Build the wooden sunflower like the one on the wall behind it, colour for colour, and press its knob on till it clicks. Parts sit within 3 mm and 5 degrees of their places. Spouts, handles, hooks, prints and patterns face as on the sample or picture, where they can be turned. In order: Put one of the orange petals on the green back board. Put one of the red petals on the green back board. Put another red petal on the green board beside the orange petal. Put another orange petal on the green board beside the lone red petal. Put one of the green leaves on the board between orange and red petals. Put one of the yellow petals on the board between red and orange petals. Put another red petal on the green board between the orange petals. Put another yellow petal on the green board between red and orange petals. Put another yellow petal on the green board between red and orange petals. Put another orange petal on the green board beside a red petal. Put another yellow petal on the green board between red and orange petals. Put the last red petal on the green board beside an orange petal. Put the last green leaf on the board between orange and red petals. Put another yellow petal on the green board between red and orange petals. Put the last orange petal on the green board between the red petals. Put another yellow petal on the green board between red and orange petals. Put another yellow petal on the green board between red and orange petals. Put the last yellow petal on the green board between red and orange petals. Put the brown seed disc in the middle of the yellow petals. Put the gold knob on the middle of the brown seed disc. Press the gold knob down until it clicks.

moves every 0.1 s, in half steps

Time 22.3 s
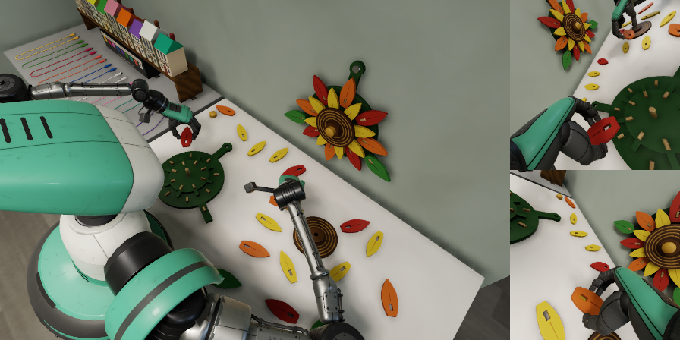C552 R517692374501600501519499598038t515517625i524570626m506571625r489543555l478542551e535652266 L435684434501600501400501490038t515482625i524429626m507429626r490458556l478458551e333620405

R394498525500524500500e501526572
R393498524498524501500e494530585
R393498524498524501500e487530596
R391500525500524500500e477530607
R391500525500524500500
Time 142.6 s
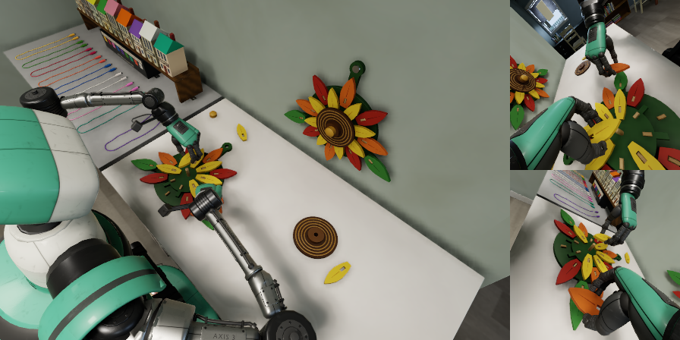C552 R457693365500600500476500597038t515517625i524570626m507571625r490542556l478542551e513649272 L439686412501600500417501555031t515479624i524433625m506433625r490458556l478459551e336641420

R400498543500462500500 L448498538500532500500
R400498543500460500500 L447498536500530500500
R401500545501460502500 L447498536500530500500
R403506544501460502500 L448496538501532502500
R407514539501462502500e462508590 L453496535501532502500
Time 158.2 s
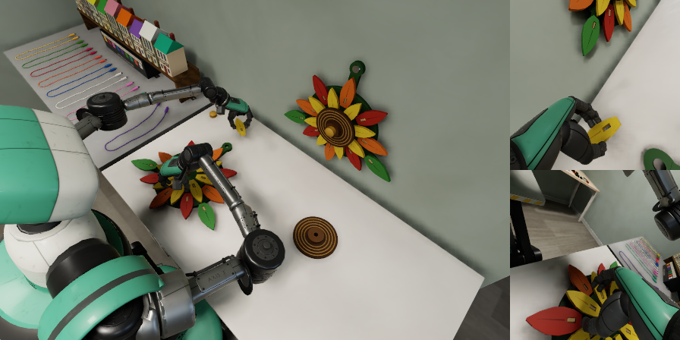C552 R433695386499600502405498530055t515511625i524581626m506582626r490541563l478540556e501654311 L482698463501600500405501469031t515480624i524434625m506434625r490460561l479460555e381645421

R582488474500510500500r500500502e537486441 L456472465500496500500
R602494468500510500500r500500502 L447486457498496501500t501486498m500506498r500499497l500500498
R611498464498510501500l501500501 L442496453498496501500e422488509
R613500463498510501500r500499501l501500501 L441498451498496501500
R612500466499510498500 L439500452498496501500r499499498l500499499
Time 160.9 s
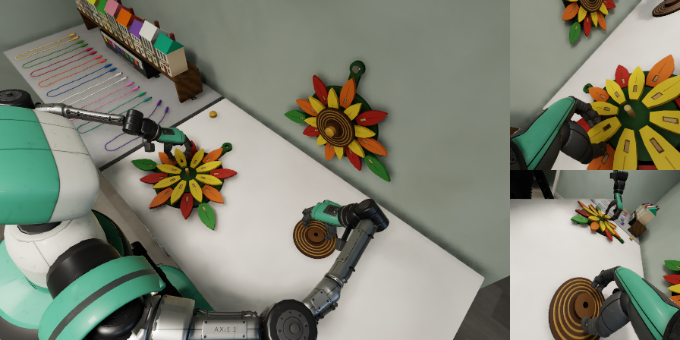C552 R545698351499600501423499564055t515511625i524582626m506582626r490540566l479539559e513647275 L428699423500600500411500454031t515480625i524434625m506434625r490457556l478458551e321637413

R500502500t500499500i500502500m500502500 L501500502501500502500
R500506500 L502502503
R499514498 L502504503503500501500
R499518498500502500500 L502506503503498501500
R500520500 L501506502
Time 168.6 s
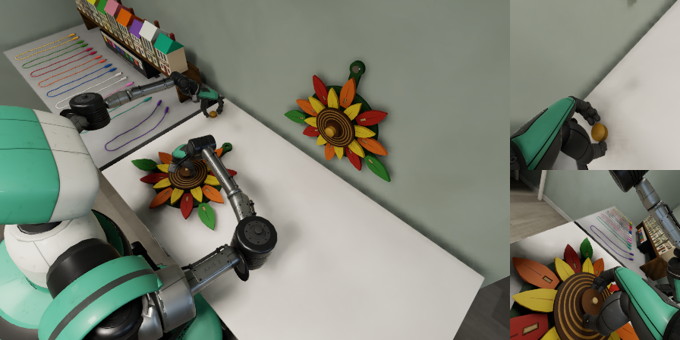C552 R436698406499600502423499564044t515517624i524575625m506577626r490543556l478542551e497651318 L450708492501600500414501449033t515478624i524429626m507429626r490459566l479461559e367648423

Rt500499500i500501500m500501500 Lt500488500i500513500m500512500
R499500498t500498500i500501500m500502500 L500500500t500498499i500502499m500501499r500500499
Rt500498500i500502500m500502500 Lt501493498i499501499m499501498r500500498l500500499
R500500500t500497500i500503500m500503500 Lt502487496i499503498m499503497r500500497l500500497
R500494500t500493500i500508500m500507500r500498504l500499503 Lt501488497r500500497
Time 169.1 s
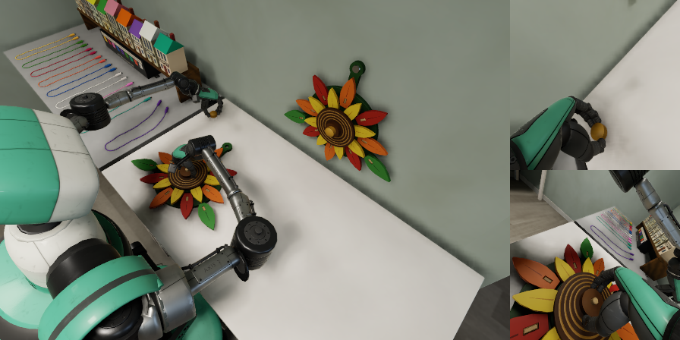C552 R436698406499600501423499564051t515514624i524579625m506580626r490543556l478542551e497651318 L450708492501600500414501449026t515474624i524433626m506432625r490459564l479461557e368648423

R500488500m500506500r500499503 L499496498t501488497i499507498m500506498r500500497l501500497
R500484500r500498507l501498506 L499486498r500500497
R500480500r500499504l500499503 L500472500t501489498r500500497l500499498e495482503
R500466500i500501500r500500504l500500503 L501452497500502500500r500500497l500500498
R500452500r500500502l500500502 L499436491500506500500
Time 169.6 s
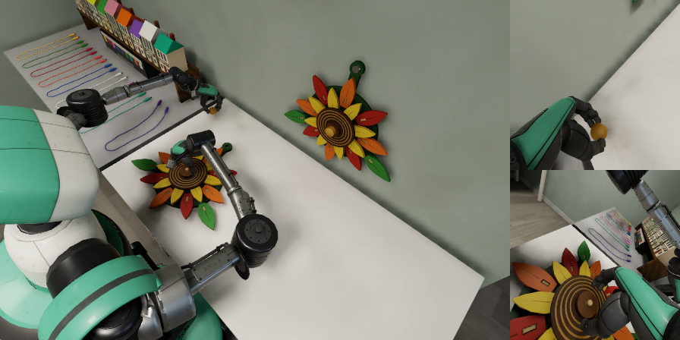C552 R436692406499600502423498564062t515508624i524585625m506585626r490541563l478540557e497649319 L450701491501600500414501450026t515474624i524433625m506433625r490460560l479460554e366645424

R502452499r500500502 L494436471500512500500r500499497l500499498
R504462495e506476499 L492446447500518500500
R518474483r500500502l501500501 L488464421500520500500
R533484469r500499501 L487478403498522501500t500488497r499499499l500499499
R552492451r500499501 L485492393498522501500
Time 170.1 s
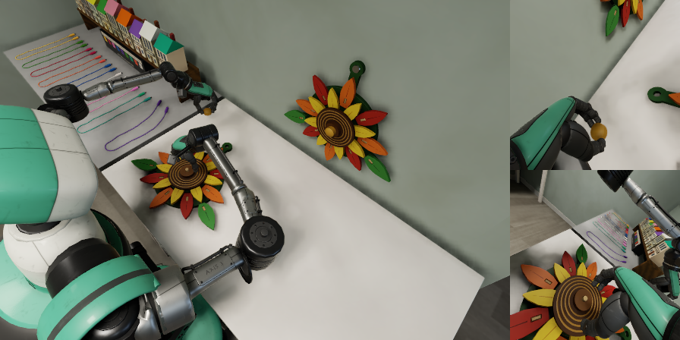C552 R441685402500600502423498564062t515508624i524585625m506585626r490541566l479540559e500645315 L447690474501600501407501464026t515474624i524433625m506433625r490458557l478459552e352641424

R566494438l500499501 L487496392497522499500
R576494432 L487500392497522499500m500505499r500499499l500500499
R576492432e537494418 L487500392498522501500e452490489
R575492430497500499500 L485500393498522501500e455490487
R575492430 L485500393498522501500e460494487
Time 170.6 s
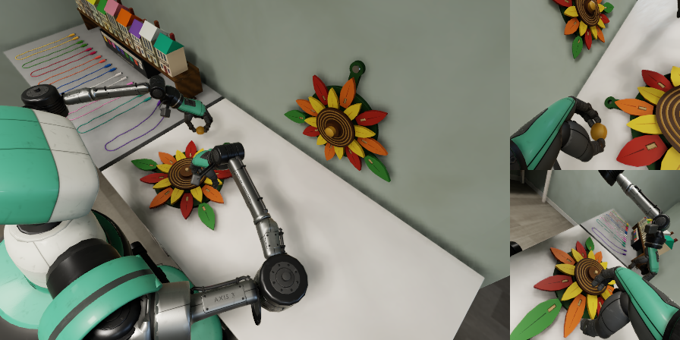C552 R460683384500600502423499564062t515508624i524585625m506585626r490540566l479539560e510645295 L443690446501600501401501483026t514474624i524433625m506432625r490457556l478458551e338639421

R577492429 L484500391498524501500e464496486
R577494429 L485500393498524501500e472496489
R575494430 L485500393498522501500e475496489
R574494433 L485500393498522501500e476496491
R570492438 L488500400497522499500e484496493
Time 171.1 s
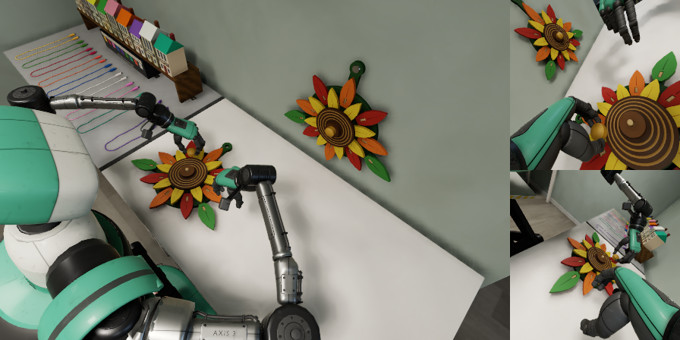C552 R480681366500600502423499564062t515508624i524585625m506585626r490540566l479539560e514643272 L439690419501600501400501503026t514474624i524433625m506432625r490457556l478458551e331638418

R561494443 L488502414498522501500
R546494456 L492502435498520501500
R532498472 L492504456498516501500
R517498485 L496502477
R509498495 L498500489500504500500
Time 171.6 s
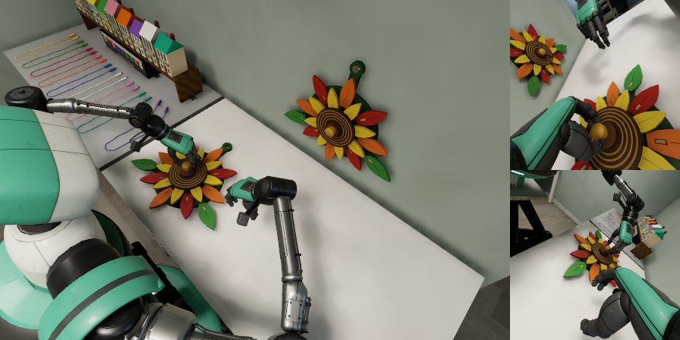C552 R489680357500600501423499564062t515508624i524585625m506585626r490540566l479539560e513642261 L437691406500600501401500516026t514474624i524433625m506432625r490457556l478458551e329638417

L501500497
hold
hold
Lt502489497m500506498
hold
hold
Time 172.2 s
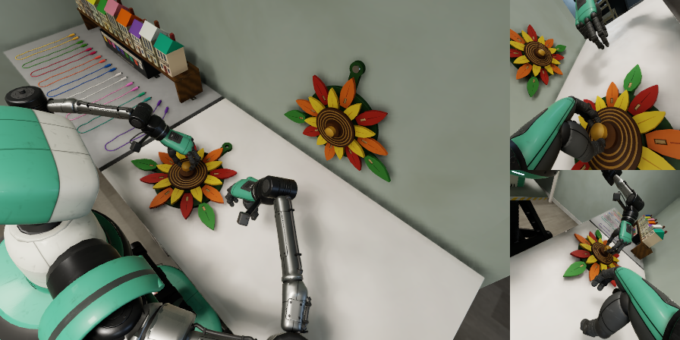C552 R489680357500600501423499564062t515508624i524585625m506585626r490540566l479539560e513642261 L437691406500600501401500517026t515474624i524433625m506433625r490457556l478458551e329638417

L497500499
L497502499
L497504499503500501500
L497506499
L497508499
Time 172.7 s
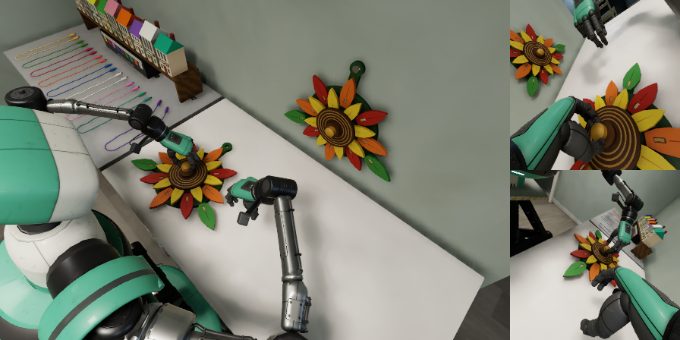C552 R489680357500600501423499564062t515508624i524585625m506585626r490540566l479539560e513642261 L437692406500600502401500517026t515474624i524433625m506433625r490457556l478458551e329638417

L497510499
L500512500
L500510500
L500508500
hold
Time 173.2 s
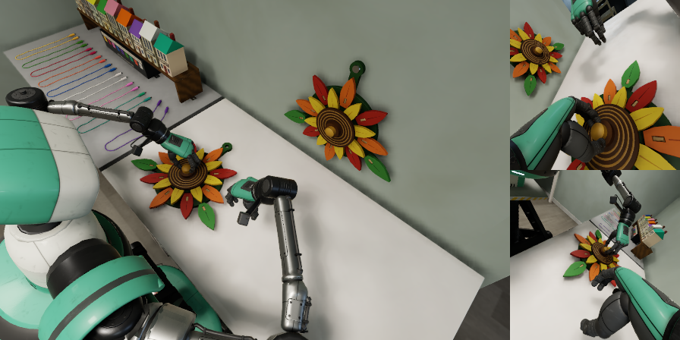C552 R489680357500600501423499564062t515508624i524585625m506585626r490540566l479539560e513642261 L437695406500600502401500517026t515474624i524433625m506433625r490457556l478458551e329639417

hold
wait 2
L500500500t500494499i499503499m500503499
Lt500499500i500500501m500501500
L499502498t500501500i500499500m500499500
Lt500501500i500498500m500498500
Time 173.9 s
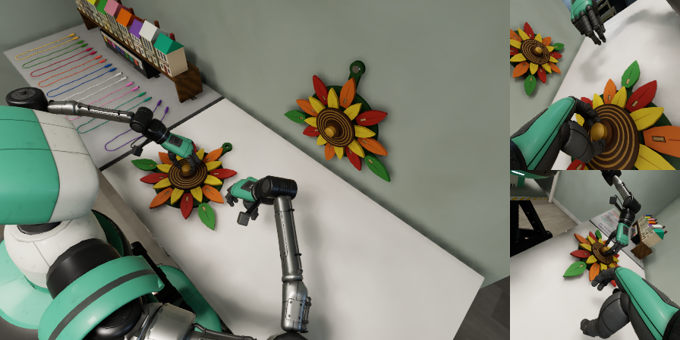C552 R489680357500600501423499564062t515508624i524585625m506585626r490540566l479539560e513642261 L437695406500600502401500517029t515476624i524432626m506432625r490457556l478458551e329639417

Lt500502500m500497500
L500498500t500503500i500497500m500497500
L500490500i500497500m500497500r500500501l500500501
L500480500r500500503l500501504
L500474500499502498500r500501503l501503504
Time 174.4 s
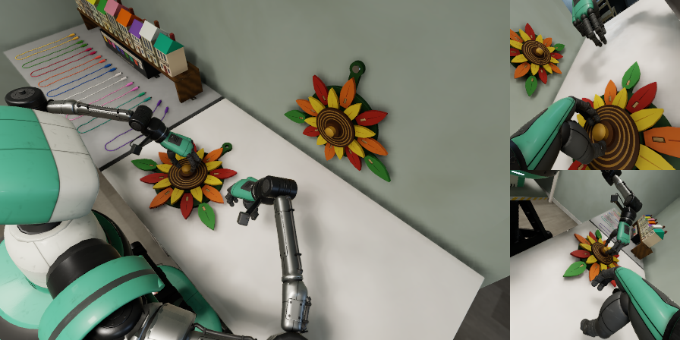C552 R489680357500600501423499564062t515508624i524585625m506585626r490540566l479539560e513642261 L437693406500600502401500517035t515478624i524428626m506428625r490458557l478459552e329638417

L500474500497502499500r500502507l500501504
L500482500497502499500l500500502
L500490500r500500504l501500502
Lr500500502l501500502
Lr500500502
L500500500l500500502
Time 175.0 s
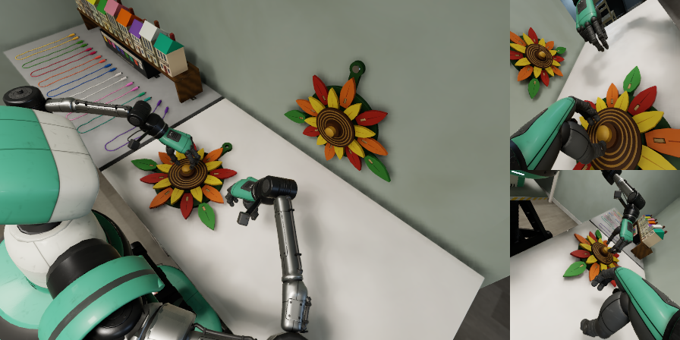C552 R489680357500600501423499564062t515508624i524585625m506585626r490540566l479539560e513642261 L437689406501600501402501518036t515479624i524428626m506428625r490459566l479460558e328638417

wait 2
Lt500497500i500504500m500503500l500501501
Lt500492500i500509500m500509500
Lt500488500i500513500m500512500
Lt500489500i500511500m500512500
Lt500496500m500506500
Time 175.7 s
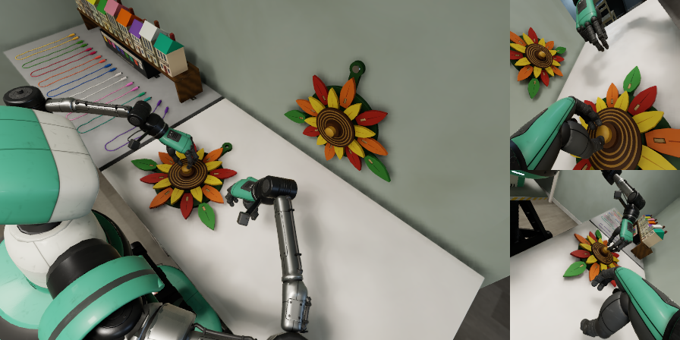C552 R489680357500600501423499564062t515508624i524585625m506585626r490540566l479539560e513642261 L437689406501600501402501518013t515468624i524440626m506439626r490459566l478461559e328638417

Lt500496500m500504500
Lt500498499i500503499m500502499
Lt501488496i499507498m499507497r500500498l501499498
L500500500t500499500i500501500m500501500r500501500l501500500
L500504500t501492498i499503499m500504499r500500499l501500499
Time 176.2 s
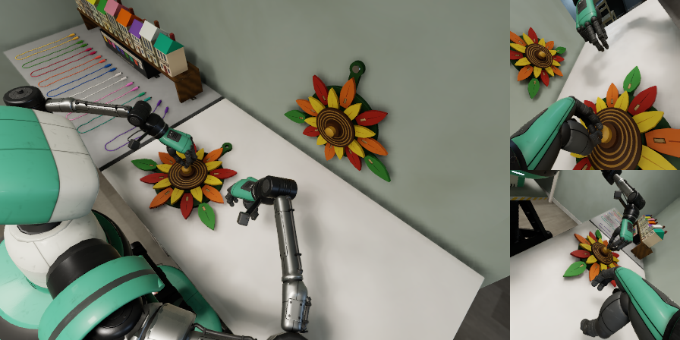C552 R489680357500600501423499564062t515508624i524585625m506585626r490540566l479539560e513642261 L437689406501600501402501518000t515460622i523447624m506446624r490459565l479461558e328638417

L500510500499502498500t501487495i499505497m500506497r500500497l500500498
L500514500t500503502i500497501m500497501r500500501l500500501
L500514500
L498518501t499508503r500500502l500500502
L498524501499500503500t499509503
